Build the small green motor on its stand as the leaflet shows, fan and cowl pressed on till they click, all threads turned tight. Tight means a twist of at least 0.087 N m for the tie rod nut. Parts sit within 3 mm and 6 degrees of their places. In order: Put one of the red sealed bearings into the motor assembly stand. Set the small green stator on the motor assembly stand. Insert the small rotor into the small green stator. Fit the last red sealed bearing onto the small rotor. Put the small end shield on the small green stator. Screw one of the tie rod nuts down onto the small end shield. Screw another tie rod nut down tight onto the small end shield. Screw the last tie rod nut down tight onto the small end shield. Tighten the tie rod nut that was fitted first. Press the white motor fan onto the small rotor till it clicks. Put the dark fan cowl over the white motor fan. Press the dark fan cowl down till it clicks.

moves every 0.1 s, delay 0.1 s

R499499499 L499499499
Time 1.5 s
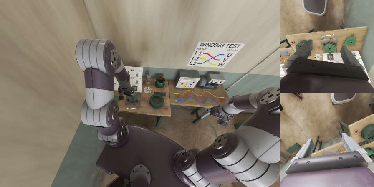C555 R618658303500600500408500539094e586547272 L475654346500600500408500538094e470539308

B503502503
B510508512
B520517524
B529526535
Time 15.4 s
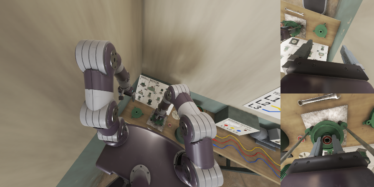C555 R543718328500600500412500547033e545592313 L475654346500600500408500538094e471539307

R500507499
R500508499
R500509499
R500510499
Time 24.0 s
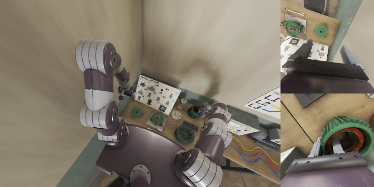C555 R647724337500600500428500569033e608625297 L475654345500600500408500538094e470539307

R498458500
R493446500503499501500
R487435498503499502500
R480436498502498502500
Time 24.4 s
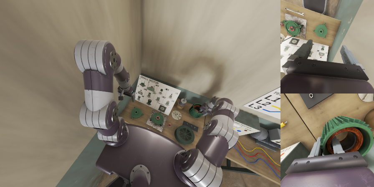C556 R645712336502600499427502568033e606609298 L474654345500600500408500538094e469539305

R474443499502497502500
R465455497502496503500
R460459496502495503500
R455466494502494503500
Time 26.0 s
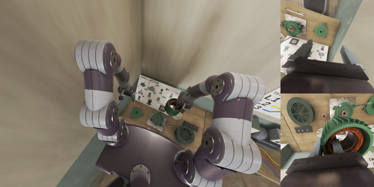C555 R572668327498600501407497537033e564552288 L475654345500600500408500538094e470539306

R460485494501495503500
R470496496501496503500
R481506498501498504500
R490510500
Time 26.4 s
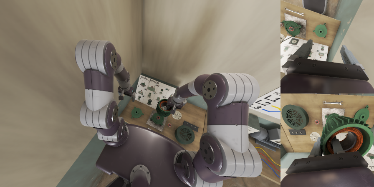C555 R555666325497600501404497529033e556550287 L475654345500600500408500538094e471539306

R496508500
R499503500502499503500
R499499499
R499495498501500503500
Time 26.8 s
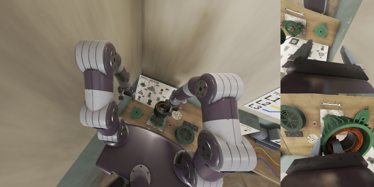C556 R553673324496600501404496528033e554554290 L475654345500600500408500538094e470539306

hold
R499492500
R499492500501500504500
hold
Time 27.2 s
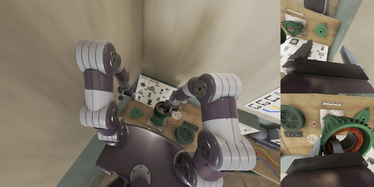C555 R553673325496600501404496528033e554554291 L475654345500600500408500538094e470539306

hold
R499493499502500503500
R499493499502500504500
hold
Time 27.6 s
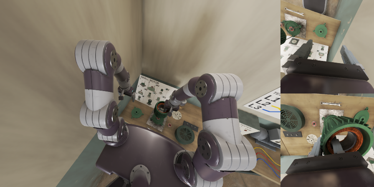C555 R553674325495600502404495527033e555554291 L475654345500600500408500538094e470539306

hold
hold
hold
R499494498
R499496498500500502500
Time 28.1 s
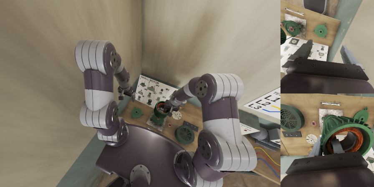C555 R553674325494600502404494528033e555554291 L475654345500600500408500538094e470539306

R499497498499500501500
R499497498500500501500
R499498498
R499498498
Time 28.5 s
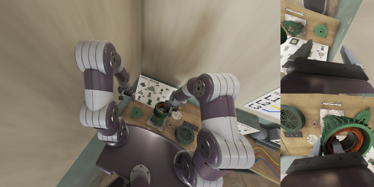C555 R553675325496600501404496528033e554556292 L475654345500600500408500538094e470539306

R499497499
R499497499
R499498498
R499498498500500502500
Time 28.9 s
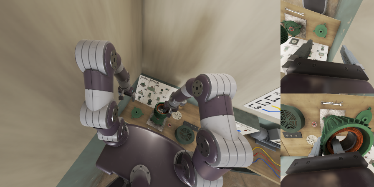C555 R553678325496600501404496528033e554557294 L475654345500600500408500538094e470539306

R499497499
R499497499501500503500
R499497499
R499497498
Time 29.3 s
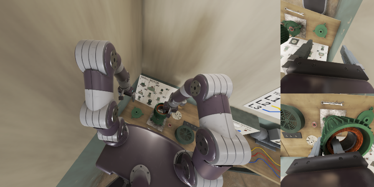C555 R553680324497600500404497528033e554559295 L475654345500600500408500538094e470539306

R499495499
hold
hold
hold
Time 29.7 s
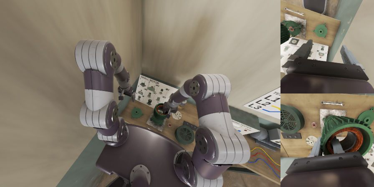C555 R553681324497600500404497528033e554560296 L475654345500600500408500538094e470539306

R499496499
R499501499
R499509498
R499515499
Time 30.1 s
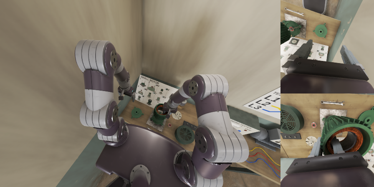C555 R553684325497600500404497528033e554561297 L475654345500600500408500538094e470539306

R499521499
R499525499
R499523499
R499518500
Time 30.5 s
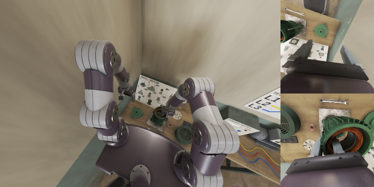C555 R553698324497600500404497528033e554572303 L475654345500600500408500538094e470539306

R499510499
R499503500
R500499500
R500498501
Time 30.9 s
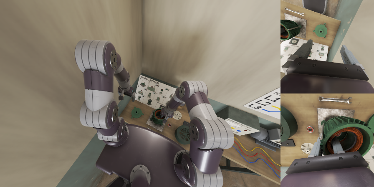C555 R552706324497600500404497528033e554580307 L475654345500600500408500538094e470539306

R499497501
R499497501
R499498501
R499498500
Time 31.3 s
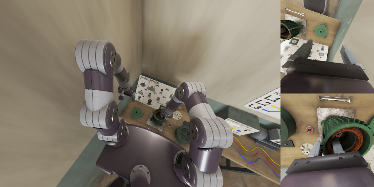C555 R553708324497600501404497528033e554582307 L475654345500600500408500538094e470539306

hold
hold
R500493498501500503500
hold
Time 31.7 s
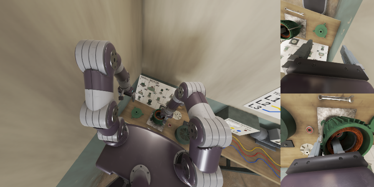C555 R553708324497600501404497528033e554583308 L475654345500600500408500538094e470539306

hold
hold
R500493498501500503500
hold
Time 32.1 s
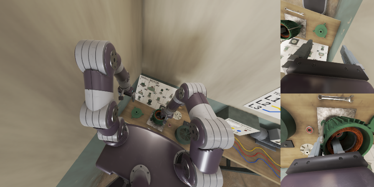C556 R553708324496600502404496528033e555583306 L475654345500600500408500538094e470539306

hold
hold
R500493498501500503515
R499500499499499499500
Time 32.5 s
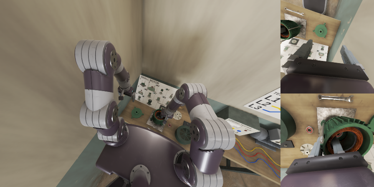C556 R553708323496600502404496529033e555583306 L475654345500600500408500538094e470539305

R498503500
R498504502
hold
hold
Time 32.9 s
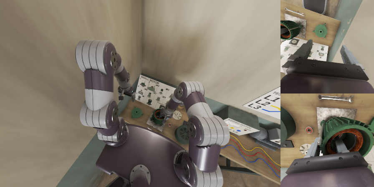C555 R553709325497600501404497528048e554583309 L475654346500600500408500538094e471539307

hold
R500499498
hold
hold
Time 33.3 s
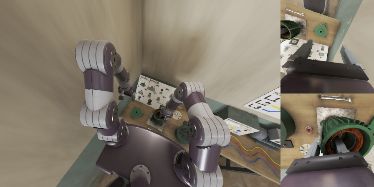C555 R552709325497600501404497528048e554584309 L475654345500600500408500538094e470539307

hold
hold
R501499499
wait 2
R501498499
R501492499
R500484499
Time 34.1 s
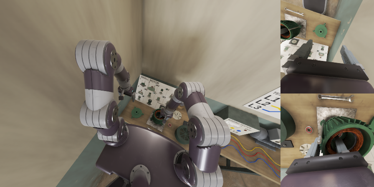C555 R553709325497600501404497528048e554583309 L475654345500600500408500538094e471539307

R500471498
R500460498
R501457498499500500500
R501459498499501500488
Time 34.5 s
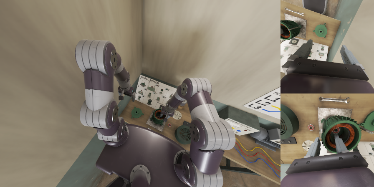C555 R553697325497600501404497528048e554572305 L475654345500600500408500538094e470539307

R503468495499504499500
R505477492499507499500
R509484494500509499500
R514489499500508499500
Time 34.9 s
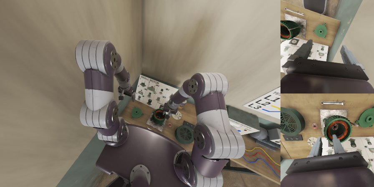C555 R554683323498600500406498533036e555560298 L475654346500600500408500538094e471539307

R522493508499505500500
R531494519500504500500
R539495528500503499500
R546496533500503499500
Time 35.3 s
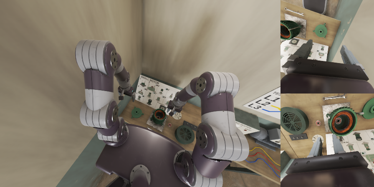C555 R563679327498600501409498542036e561559298 L475654346500600500408500538094e471539307

R549496535500503499500
R549495536500503499500
R548495535500503499500
R548495535501503499500
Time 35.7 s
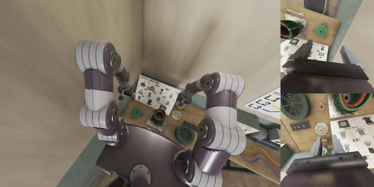C555 R584678343498600500411499546036e572565302 L475654345500600500408500538094e470539307

R546495533501503499500
R541496530501503498500
R530498522501502498500
R520501515501501499500
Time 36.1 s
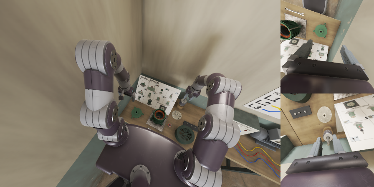C555 R604676357499600500414499551036e582576307 L475654345500600500408500538094e470539306

R511506508
R504510503
R501509501
R500506500
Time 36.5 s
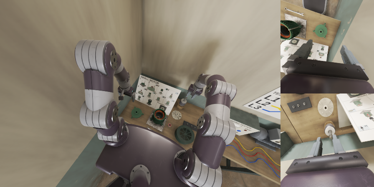C555 R610678362499600500414500551036e585583309 L475654345500600500408500538094e470539306

R500503500500501500500
R499501499
hold
hold
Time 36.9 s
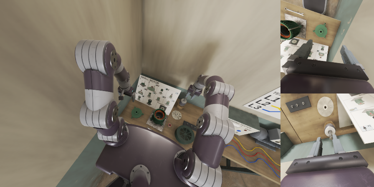C555 R610681362499600500415500552036e585585309 L475654345500600500408500538094e470539306

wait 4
R499499498
hold
hold
hold
R499501503
